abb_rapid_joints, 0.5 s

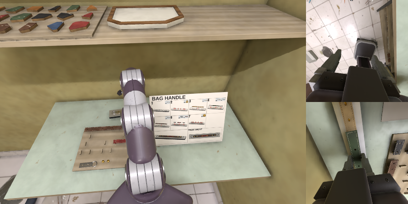R joints 53 55 15 64 1 45 90, 367 -596 50, 0 1 -100, -59 81 0, 27. L joints 5 5 29 109 0 37 -5, 381 218 182, 0 0 -100, 0 -100 0, 94. Torso joints 728. Base. Head -64 47. Camera -23 -74 784, 30 -61 -73, -90 -44 0
T_ROB_R: MoveAbsJ [53.3,55.4,15.4,63.8,0.7,45.5,89.9], vmax, fine, tool0;
T_ROB_R: g_MoveTo 27.3;
T_ROB_L: MoveAbsJ [5.4,4.9,29.1,109.0,0.1,37.0,-5.4], vmax, fine, tool0;
T_ROB_L: g_MoveTo 94.0;
Set_torso [727.8];
Set_base [0.0,0.0,0.0];
Set_head [-63.8,46.7];

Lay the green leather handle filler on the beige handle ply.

T_ROB_R: MoveAbsJ [53.8,55.9,15.7,63.6,-0.2,44.5,89.9], vmax, fine, tool0;
T_ROB_R: g_MoveTo 24.5;
Set_base [0.1,-0.1,0.0];
